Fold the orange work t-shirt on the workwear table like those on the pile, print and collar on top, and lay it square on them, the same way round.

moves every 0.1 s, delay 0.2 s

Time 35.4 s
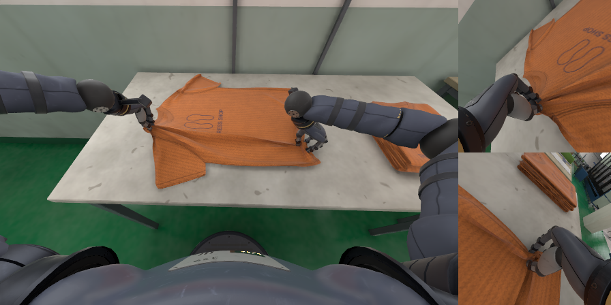C555 R576621344497600501600503497031t515527624i521552626m504595625r487551622l472549609e614561297 L427606356500600500497500400000t516466625i522451625m505451626r488454621l473413610e381519277 E500555

R497503499499500500500t501505500
Rt501506500i500498499
Rt501506500
Rt501503499i499497499m500499500r500506501l500504500
Rt501510497i499493497m500496500r500517500l501517500
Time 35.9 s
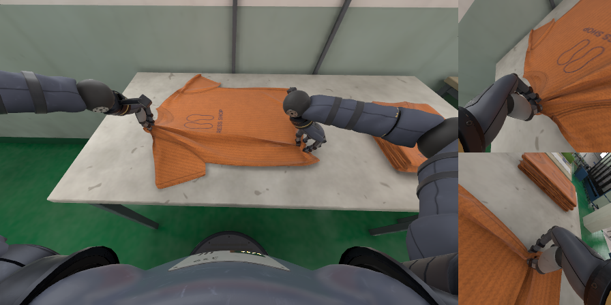C555 R574621344497600500600503497026t515532625i522551626m504595625r487548622l472549609e613561298 L427606356500600500497500400000t516466625i522451625m505451626r488454621l473413610e380519277 E500555

Rt502517494i499489496m500494500
Rt502521493i499488495m500494500
hold
Rr500501500
R500503500i496488495m500498500r500499500l500499500
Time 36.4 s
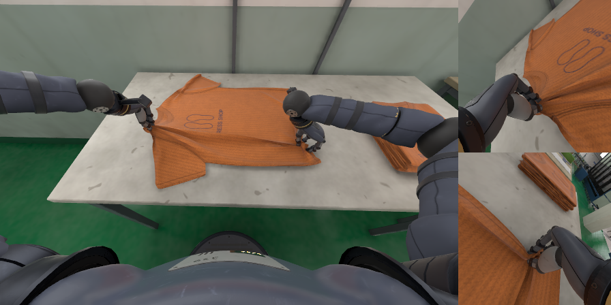C555 R574621344497600500600503497020t514534624i523549625m504589625r487563622l473565609e613561298 L427606356500600500497500400000t516466625i522451625m505451626r488454621l473413610e381519277 E500555

Rt503518494
Rt503518494
hold
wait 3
R500500500 L500499501
R500496502499498500500e499491502 L500498501
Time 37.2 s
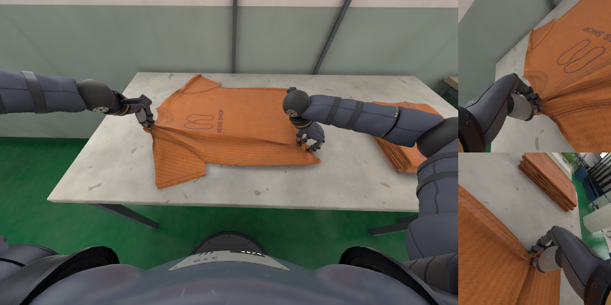C555 R574621344497600501600503497017t512536624i521550626m504586625r487563621l473565609e613561298 L427606356500600500497500400000t516466625i522451625m505451626r488454621l473413610e381519277 E500555

R500492504500497499500e498487503 L500497502
R500488505500497499500e499488502 L500496502
R500487506500497500500e499485502 L500496502
R501486508500497500500e498481503 L500496502
R501485508500497499500e497479502 L500495502
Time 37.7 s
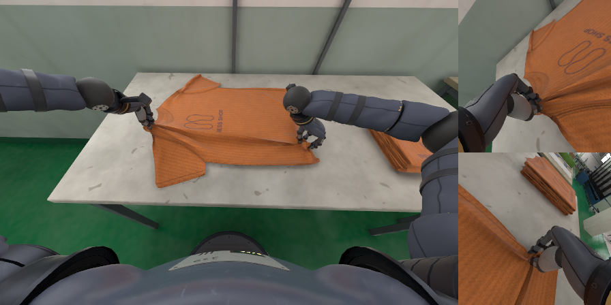C555 R574618346498600500600502501017t512537624i521550626m504586625r487563622l473565609e613557298 L427605356500600500497500400000t516466625i522451625m505451626r488454621l473413610e381519277 E500555

R500484507500496499500e497479502 L500495503
R500484507500496499500e497478501 L500495503
R501485508500497499500e496478501 L500495503
R501486507500497499500e495480501 L500495502
R500485507500497500500e496481500 L500495502
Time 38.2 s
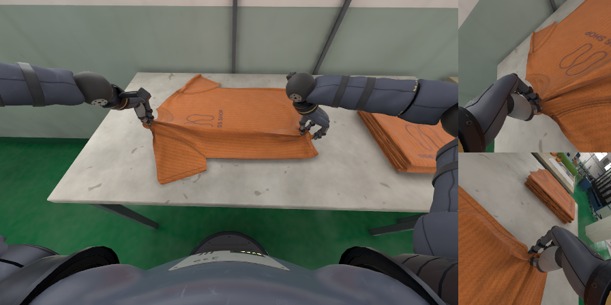C555 R575609350499600500600501507017t512537624i521550626m504586625r487563622l473565609e611545300 L427602358500600500497500400000t516466625i522451625m505451626r488454621l473413610e382517277 E500555

R501486506500497500500e497483499 L500496502501501500500
R501488506500497499500e497485499 L501497502
R500490505500497499500e497490500 L500497501
R500491504500498500500e498491499 L500497501
R501495502e499494499
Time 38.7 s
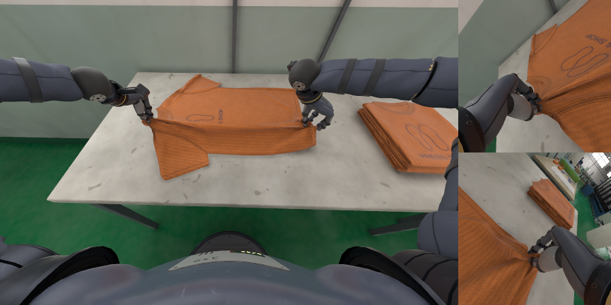C555 R575602354500600500599500513017t512537624i521550626m504586625r487563622l473565609e609536300 L427600359500600500497500400000t516466625i522451625m505451626r488454621l473413610e382516277 E500555

hold
R500500500
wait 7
R500495502500499500500 L500495502
R500489504 L500489505
R500485506500499500500 L500486507
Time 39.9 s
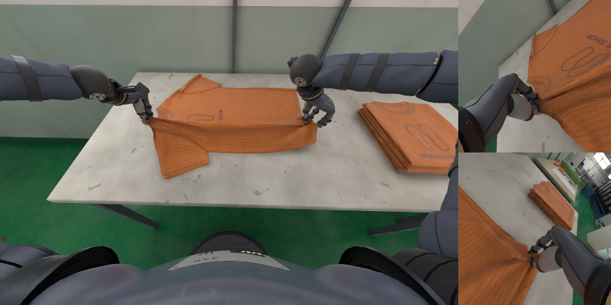C555 R575600355500600500599500514017t512537624i521550626m504586625r487563622l473565609e608533299 L427600359500600500497500400000t516466625i522451625m505451626r488454621l473413610e382516277 E500555

R501485507500499500500 L500485507
R501484508500498500500 L500484508
R500483509 L500483509
R500481510500498500500 L500482510
R500480511 L500480511
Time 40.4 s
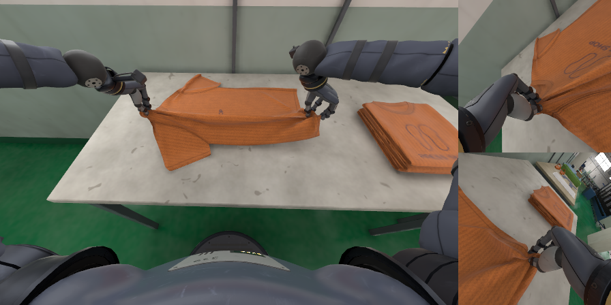C555 R575593358500600500599500517017t512537624i521550626m504586625r487563622l473565609e607531299 L427593363500600500497500400000t516466625i522451625m505451626r488454621l473413610e384513277 E500555

R501480512501498500500 L500480511
R501481512e492487501 L501480512
R501480513500498499500e489481500 L501480513
R500480514500498499500e488484501 L500481514
R500480515500498500500 L499481515
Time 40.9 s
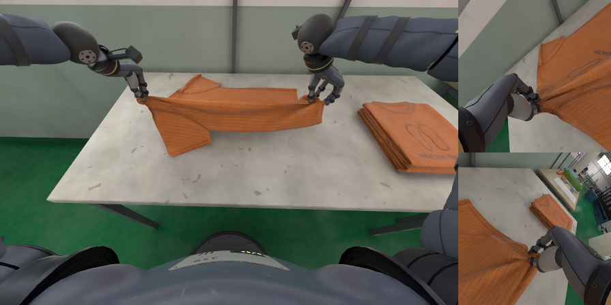C555 R575583364500600500598500520017t512537624i521550626m504586625r487563622l473565609e604526300 L427582369500600500497500400000t516466625i522451625m505451626r488454621l473413610e387510278 E500555

R501481515500498500500 L500481515500499500500
R501481515500498500500 L501481515
R501481515501498500500 L500482515
R501482516501498500500 L500483516
R501483516501498500500 L500483516
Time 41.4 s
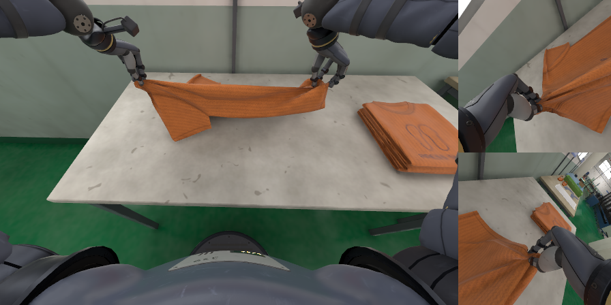C555 R576572373500600499597500523017t512537624i521550626m504586625r487563622l473565609e598520301 L427572377500600500498500400000t516466625i522451625m505451626r488454621l473413610e391509282 E500555

R501484516500498500500 L500484516
R501485516500498500500 L500485516500500500500
R501486516500498500500 L500487516
R501487516501498500500 L500487516
R501488515501498500500 L500488515
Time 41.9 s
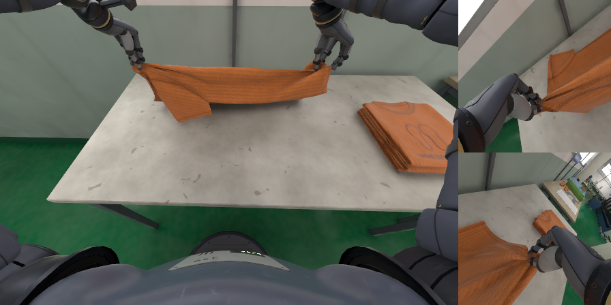C555 R576563381500600500596500527017t512537624i521550626m504586625r487563622l473565609e592518304 L428563386500600500497500400000t516466625i522451625m505451626r488454621l473413610e396508287 E500555

R501489514 L500489514
R501490513500499500500 L500490513
R500492512500498499500 L500491512
R500493511 L500492511e506508511
R501494509501499500500 L500493510e502514511
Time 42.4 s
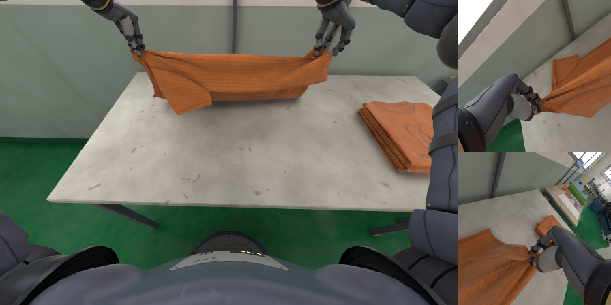C555 R577557390500600500595500530017t512537624i521550626m504586625r487563622l473565609e583518308 L428557394500600500497500400000t516466625i522451625m505451626r488454621l473413610e402510293 E500555

R501496505
L499499501
hold
hold
R500499500
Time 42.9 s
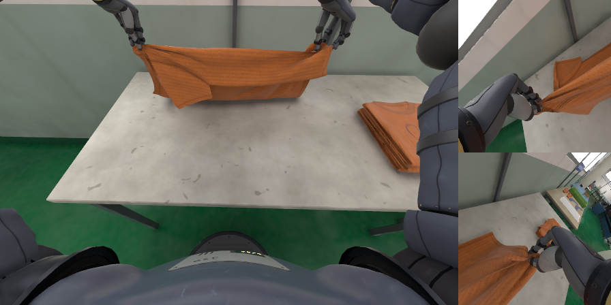C555 R577555394500600500595500532017t512537624i521550626m504586625r487563622l473565609e579519309 L428555398500600500497500400000t516466625i522451625m505451626r488454621l473413610e404513297 E500555

hold
hold
hold
hold
hold
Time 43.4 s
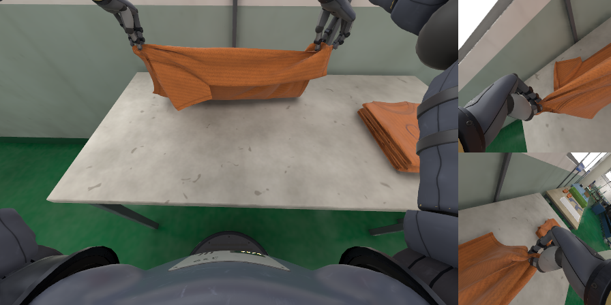C555 R577554394500600501595500532017t512537624i521550626m504586625r487563622l473565609e579519309 L428554398500600500497500400000t516466625i522451625m505451626r488454621l473413610e404513297 E500555

hold
hold
hold
hold
hold
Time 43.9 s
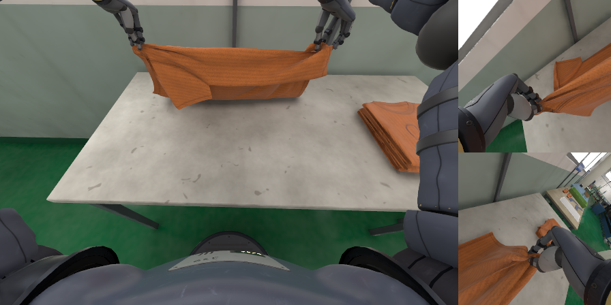C555 R577554394500600501595500532017t512537624i521550626m504586625r487563622l473565609e579519309 L428554398500600500498500400000t516466625i522451625m505451626r488454621l473413610e403513297 E500555

hold
hold
hold
hold
hold
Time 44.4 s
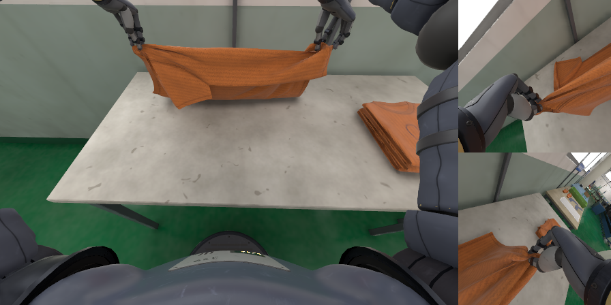C555 R577554394500600501595500532017t512537624i521550626m504586625r487563622l473565609e579519309 L428554398500600500498500400000t516466625i522451625m505451626r488454621l473413610e403513297 E500555

hold
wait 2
R501504498 L500504498
R501508497 L500508496
R500511496 L499511495
R500512495 L499512495501500500500
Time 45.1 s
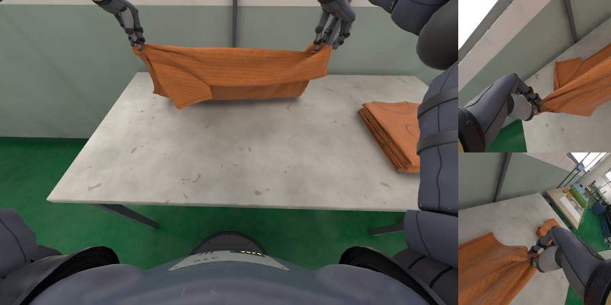C555 R577555393500600501595500532017t512537624i521550626m504586625r487563622l473565609e580519309 L428555398500600500498500400000t516466625i522451625m505451626r488454621l473413610e403513297 E500555

R500513495 L499514495
R500513494 L500514494
R500513491 L500513491501500500500
R500513489 L500512488
R500512486 L500512486501500500500
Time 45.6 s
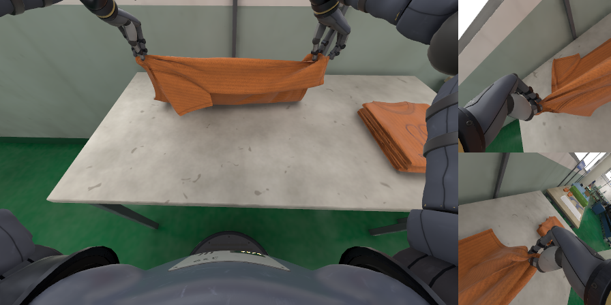C555 R577562391500600501595500532017t512537624i521550626m504586625r487563622l473565609e585520308 L427562395500600501498501400000t516466625i522451625m505451626r488454621l473413610e399514295 E500555

R500512485 L499512485
R500513485 L499513485501500500500
R500513485 L500514484501500500500
R500513484 L500514484
R500514483 L499514483501500500500
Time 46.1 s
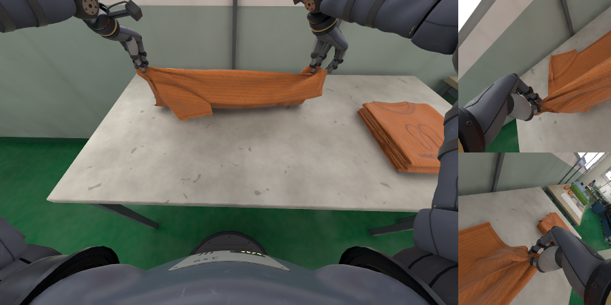C555 R577569384500600501595499532017t512537624i521550626m504586625r487563622l473565609e593521305 L427569388500600503498503400000t516466625i522451625m505451626r488454621l473413610e393514289 E500555

R500515482 L499514483
R500515482 L499515482501500500500
R500515483 L500515482
R500515483 L499515482501500500500
R499515482 L500515482502501500500
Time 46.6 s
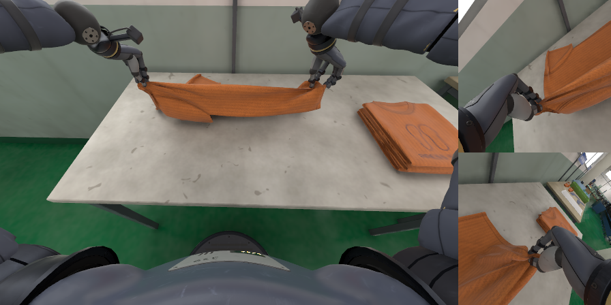C555 R576577375500600501595499532017t512537624i521550626m504586625r487563622l473565609e600523301 L427577379500600505498505400000t516466625i522451625m505451626r488454621l473413610e387515283 E500555

R499516481 L499516482e487509489
R500516481 L499516481501500500500
R500516482 L499517481
R500516482 L500516482501500500500
R500516482e507502495 L500516482501500500500
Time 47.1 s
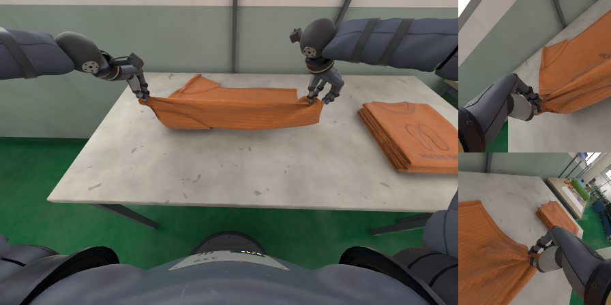C555 R576586365500600501595500532017t512537624i521550626m504586625r487563622l473565609e606526298 L427586369501600508497508400000t516466625i522450625m505451626r488454621l473413610e381519277 E500555

R500515481 L499516481501500500500
R499514481 L499515480501500500500
R499515481 L499514480501500500500
R500515481 L500515481501500500500
R500514482 L500515482501500500500
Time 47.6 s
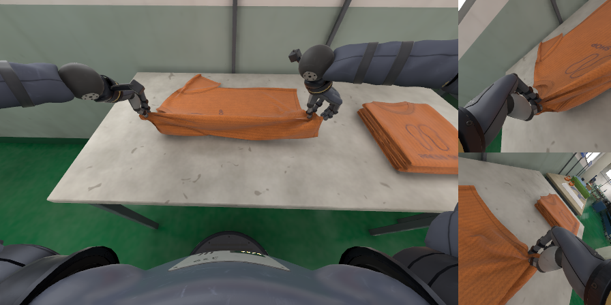C555 R576595355500600501595500532017t512537624i521550626m504586625r487563622l473565609e611528295 L426595359501599510497510401000t516466625i522450625m505451626r488454621l473413610e376524271 E500555

R500514482 L499514482501500500500
R500514482 L499514482501500500500
R500514482 L499514482501500500500
R500513483 L500513482501500500500
R500512484 L500513483
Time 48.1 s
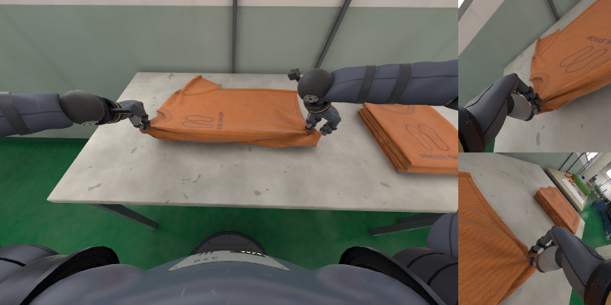C555 R576603345500600501595500532017t512537624i521550626m504586625r487563622l473565609e614531293 L426603349501599512497512401000t516466625i522450625m505451626r488454621l473413610e371531265 E500555

R500512484 L499513484501500500500
R500512484 L499512484
R499512485 L499511485501500500500
R499511486 L500511486
R500510487 L500511486
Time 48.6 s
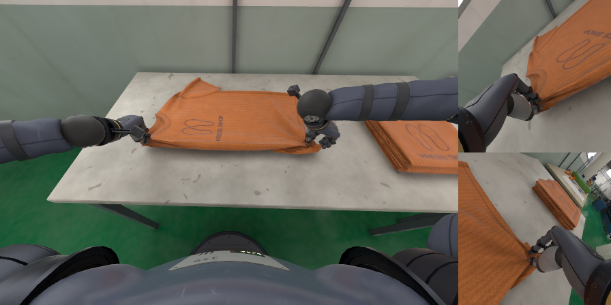C555 R575610336500600501595500532017t512537624i521550626m504586625r487563622l473565609e617534291 L426610340501599514497514401000t516466625i522450625m505451626r488454621l473413610e367538259 E500555

R500510487 L499510487501500500500e498506492
R500509488 L500509488e498505493
R500508489 L500508489
R500507490 L500508490
R500507491 L499507491501500500500
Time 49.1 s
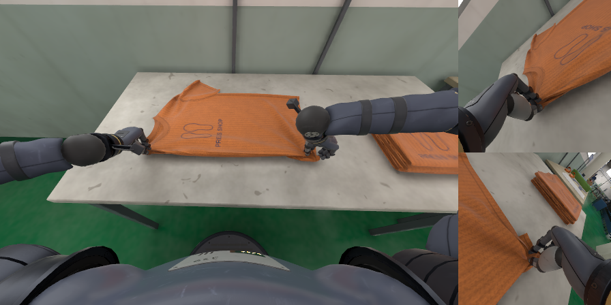C555 R575616329500600501595500532017t512537624i521550626m504586625r487563622l473565609e618537291 L426616333501599516497516401000t516466625i522450625m505451626r488454621l473413610e365543254 E500555

R500504495e498499501
L500501498
hold
hold
hold
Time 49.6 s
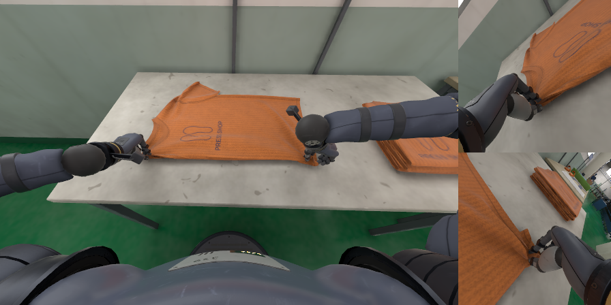C555 R575618326500600501595500532017t512537624i521550626m504586625r487563622l473565609e618538291 L426618330501599517497517402000t516466624i522450625m505451626r488454621l473413610e364546251 E500555

R500500499
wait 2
R501501500t504507497i500498499m500499500r500505501l499505500
R502502500t503489500i501517501m500498500r500514501l500512500
R503502499t503475501i500527501m500497500r501513500l500516500
R504502500t501473501i500530499r500515499l501513500
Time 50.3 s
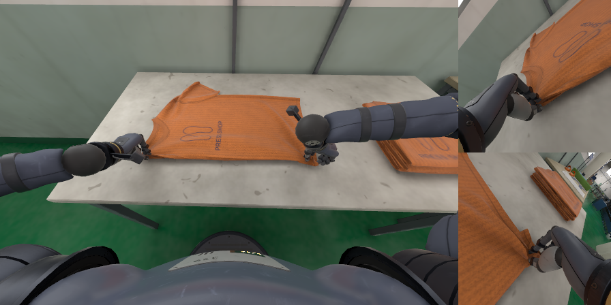C555 R575618326500600501595500532017t512537624i521551626m504586625r487564622l473566609e618538291 L426618330501599517497517402000t516466624i522450625m505451626r488454621l473413610e364546251 E500555

R504501500t500483500i500518499l500508500
R504501501l500505499
R505500501r500502500
R506500501
R507500501
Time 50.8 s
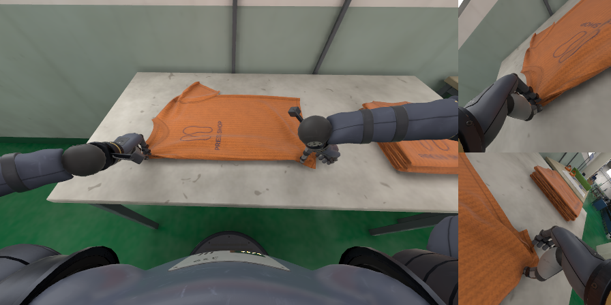C555 R577619326500600501595500532057t515511624i521582626m504583625r487583621l472584610e620538290 L426618330501599517497517402000t516466624i522450625m505451626r488454621l473413610e364546251 E500555

R509500501
R511499501
R513499501
R515500501
R518500502
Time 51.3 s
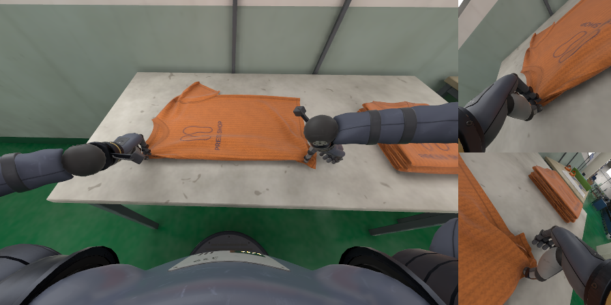C555 R581619326500600500595500532057t515510624i521582626m504583625r487584622l472586609e623539286 L426618330501599517497517402000t516466624i522450625m505451626r488454621l473413610e364546251 E500555

R519500502
R519500502e512510483
R518499502
R518498501
R516494503
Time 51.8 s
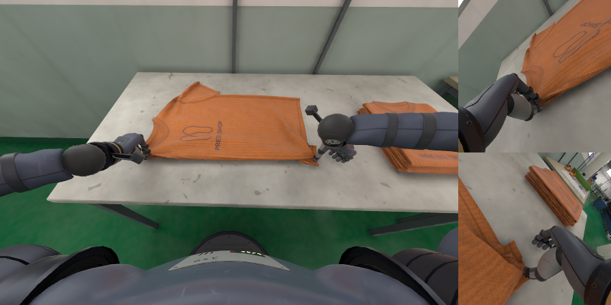C555 R591619328500600501595500532057t515510624i521582626m504583625r487584622l472586609e629541278 L426618330501599517497517402000t516466624i522450625m505451626r488454621l473413610e364546251 E500555

R514490506
R511485512
R507481517
R504478524
R501478530
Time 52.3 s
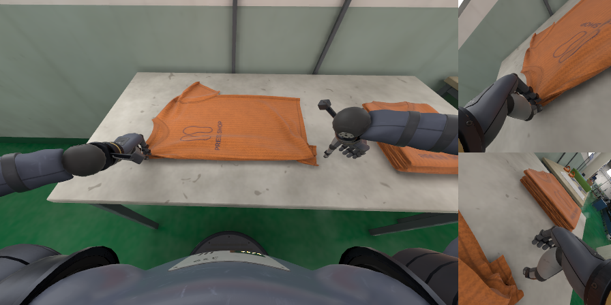C555 R599615331500600501595500532057t515510624i521582626m504583625r487584622l472586609e632542271 L426618330501599517497517402000t516466624i522450625m505451626r488454621l473413610e364546251 E500555

R499481533
R497484534
R496490532
R496494527500500500500
R497497516
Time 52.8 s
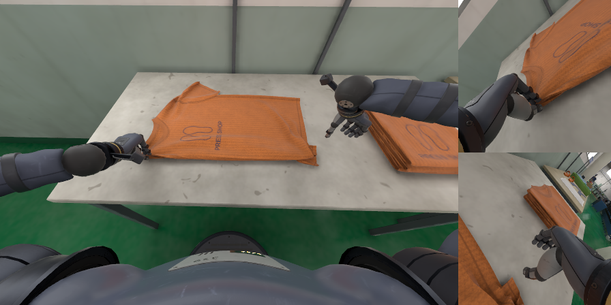C555 R600605346500600500595500532057t515510624i521582626m504583625r487584622l472586609e627537279 L426618330501599517497517402000t516466624i522450625m505451626r488454621l473413610e364546251 E500555

hold
hold
hold
hold
L499500499t504463482
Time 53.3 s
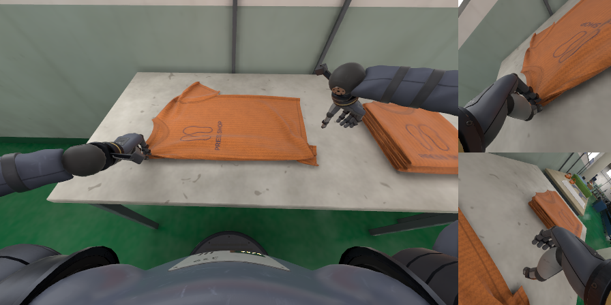C555 R599603354500600500595500532057t515510624i521582626m504583625r487584622l472586609e623536284 L426618330501599517497517402000t516466624i522450625m505451626r488454621l473413610e364546251 E500555

Lt502476490i498509496m499501498r499495501l499498499
L499499498t500503499i500485502m499486500r497480502l500501500
L499499497t499522500i500468501m499466501r499469501l500502500
R500500500 L498498497t499528501i500470499m500472500r498472500l501500499
L498497497i500481498m501485499r499481499
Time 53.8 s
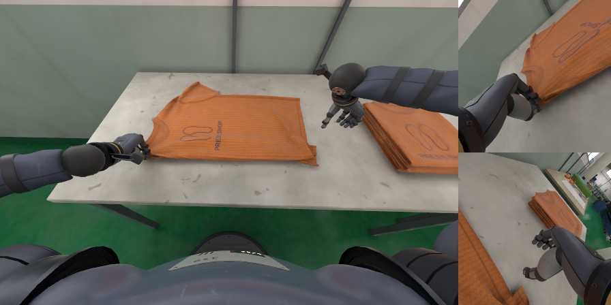C555 R599603354500600500595500532057t515510624i521582626m504583625r487584622l472586609e623536284 L425618330501599517497517402002t516463624i521447626m504446626r487448622l472414610e364547250 E500555

L497496497t500508499i500493498m500494498r501492499l500497498
L496494497t500501500m500497499r502496499l499497498
L494489499497498500500l499497498
L493485501495495500500l499496498
L494483504495494500500l499496498
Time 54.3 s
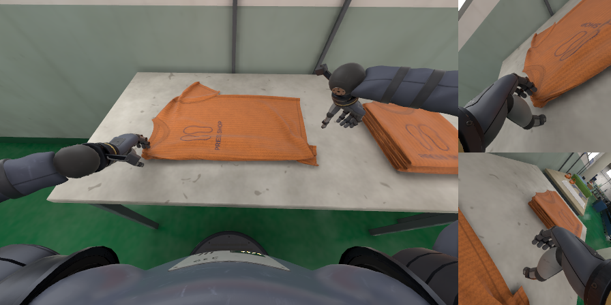C555 R599603354500600500595500532057t515510624i521582626m504583625r487584622l472586609e623536284 L424616328501599517497517401057t515489624i521417625m504418625r487417622l473418611e363551245 E500555

L494482507494494500500l499496498
L494482511494495500500l499497498
L494484514494495500500l499497498
L496487515495494500500l499497498
L498491514495494500500l499496498
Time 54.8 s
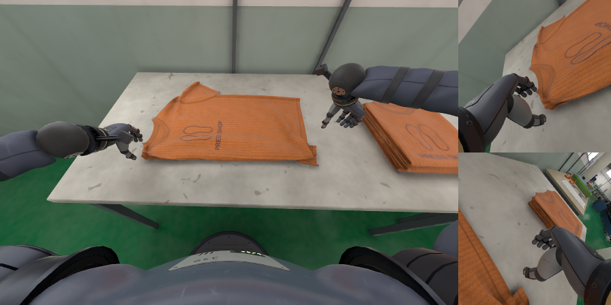C555 R599603354500600500595500532057t515510624i521582626m504583625r487584622l472586609e623536284 L420607330500600507507507400057t515489625i521417625m504417625r487417621l473418611e363546248 E500555

L499495508l499496498
L500498503499499500500l499496498
Ll499497498
Ll499497498
Ll499497498
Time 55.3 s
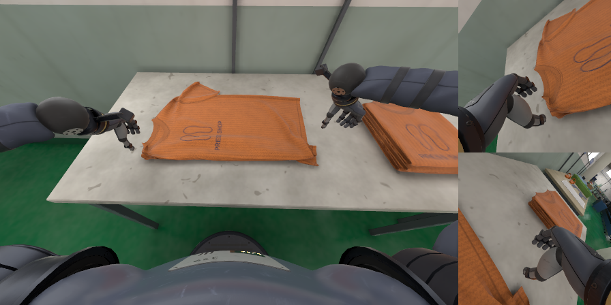C555 R599603354500600500595500532057t515510624i521582626m504583625r487584622l472586609e623536284 L419603336500600500515500401057t515489625i521417625m504417625r487417621l473418611e366536255 E500555

L499500500l499496498
L496499501501499500500l499496498
L492498502501498501500l499496498
L489496503502497501500
L485495504503495501500l499497498
L481494505503494502500l499497498e498502492
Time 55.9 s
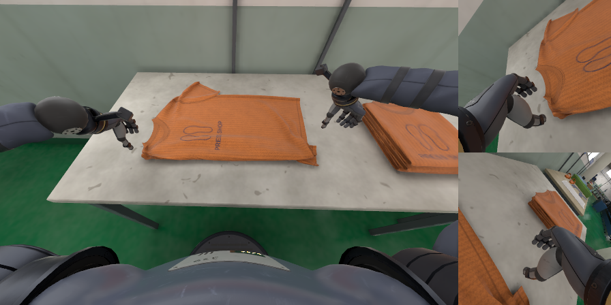C555 R599603354500600500595500532057t515510624i521582626m504583625r487584622l472586609e623536284 L417603336499600501516501401057t515489625i521417625m504417625r487417621l473418611e366537255 E500555

Re499496500 L477494506504493502500l499497498e498502491
L474494507504492502500l499496498e497507490
L470494506504492502500l499496498e497510488
L467495506504491502500l499496498e497512488
L465497505504490502500e497517488
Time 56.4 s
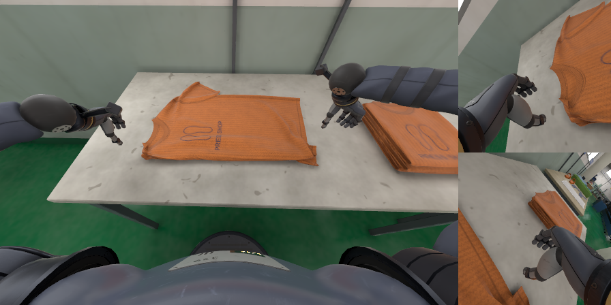C555 R599603354500600500595500532057t515510624i521582626m504583625r487584622l472586609e623535284 L406600339496600507527508404057t515489625i521417625m504417625r487417621l473418611e364540250 E500555

L464500504504490502500l499497498e497522486
L464503504503490501500l499497498
L465506504503490501500l499497498e499529492
Re500501500 L468511504502490501500l499496498e501532496
L473514506501491501500e502533500
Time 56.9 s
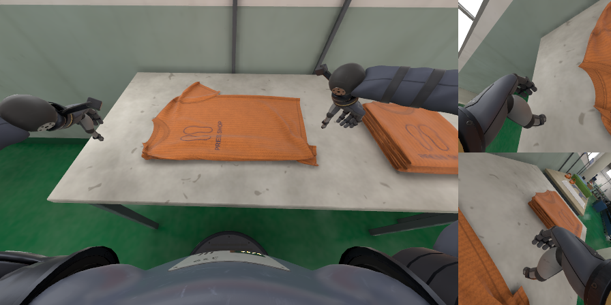C555 R599603354500600500595500532057t515510624i521582626m504583625r487584622l472586609e623535284 L387599343492599513544515411057t515489625i521417625m504417625r487417621l473418611e363550243 E500555

L479515509500493501500e505536507
L486519511499494500500
L494520515499496500500l500497498
L501519519498497501500l500497498e511532522
L509516524498499502500l499497498e514529529
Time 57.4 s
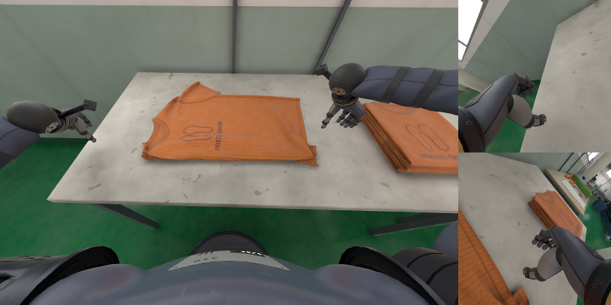C555 R599603354500600500595500532057t515510624i521582626m504583625r487584622l472586609e623535284 L374607347490599512557516419057t515489625i521417625m504417625r487417621l473418611e365569244 E500555

L516512529498501502500l499496498e516525534
L523509532498502503500l499496498e519522538
L529504534498503504500l499496498e521516541
L535500536498504503500e523510543
L539498536498503502500l499497498e524503545
